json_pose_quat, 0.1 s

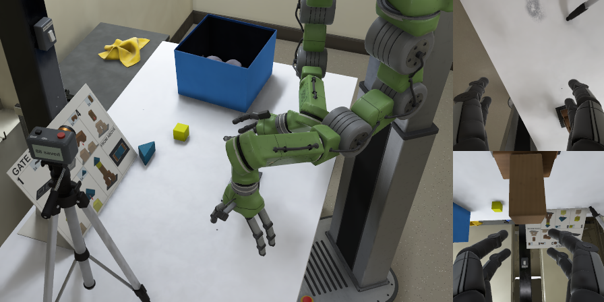R 373 -63 214, 71 -51 -49, 59 81 1, 66, tips 18 -41 147, 18 41 147, -18 40 147, -18 -40 147. L 479 313 250, 0 0 -100, 54 -84 0, 126, tips 18 74 147, 18 -74 147, -18 -74 147, -18 74 147. Base. Camera 786 1124 1297, -23 -70 -67, -95 30 1
{"right": {"position": [0.373, -0.063, 0.214], "rotation": [0.483, 0.269, 0.819, -0.153], "gripper": 0.066, "thumb": [0.018, -0.041, 0.147], "index": [0.018, 0.041, 0.147], "middle": [-0.018, 0.040, 0.147], "ring": [-0.018, -0.040, 0.147]}, "left": {"position": [0.479, 0.313, 0.250], "rotation": [0.002, 0.960, 0.279, 0.000], "gripper": 0.126, "thumb": [0.018, 0.074, 0.147], "index": [0.018, -0.074, 0.147], "middle": [-0.018, -0.074, 0.147], "ring": [-0.018, 0.074, 0.147]}, "base": [0.000, 0.000, 0.000]}

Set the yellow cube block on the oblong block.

{"right": {"position": [0.408, -0.098, 0.223], "rotation": [0.418, 0.283, 0.853, -0.134], "middle": [-0.018, 0.041, 0.147], "ring": [-0.018, -0.041, 0.147]}, "left": {"rotation": [0.002, 0.960, 0.279, 0.001]}}
